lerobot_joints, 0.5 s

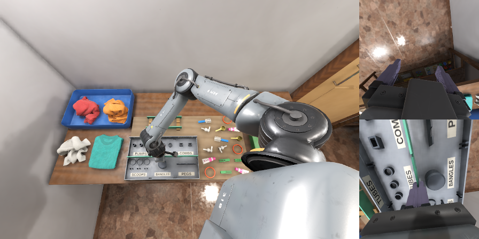R joints 65 27 -115 92 -55 -23 124, 359 -141 71, -1 -1 -100, -50 87 0, 3. L joints -17 9 12 118 43 -107 39, 300 400 179, 0 0 -100, 100 0 0, 94. Torso joints 619. Base. Camera 190 -54 931, 21 -38 -90, -87 -48 0
{"right_j1.pos": 64.9, "right_j2.pos": 26.6, "right_j3.pos": -114.9, "right_j4.pos": 92.2, "right_j5.pos": -55.1, "right_j6.pos": -23.2, "right_j7.pos": 123.7, "right_grip.pos": 3, "left_j1.pos": -17.0, "left_j2.pos": 8.8, "left_j3.pos": 11.7, "left_j4.pos": 117.9, "left_j5.pos": 43.3, "left_j6.pos": -106.9, "left_j7.pos": 39.0, "left_grip.pos": 100, "t1.pos": 619.1, "forward.pos": 0.0, "left.pos": 0.0, "turn_left.pos": 0.0}

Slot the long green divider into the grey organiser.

{"right_j1.pos": 64.0, "right_j2.pos": 25.5, "right_j3.pos": -114.9, "right_j4.pos": 89.7, "right_j5.pos": -54.6, "right_j6.pos": -22.5, "right_j7.pos": 122.6, "right_grip.pos": 0, "left_j1.pos": -17.0, "left_j2.pos": 8.8, "left_j3.pos": 11.7, "left_j4.pos": 117.9, "left_j5.pos": 43.3, "left_j6.pos": -106.9, "left_j7.pos": 39.0, "left_grip.pos": 100, "t1.pos": 619.2, "forward.pos": 0.1, "left.pos": 0.1, "turn_left.pos": 0.0}
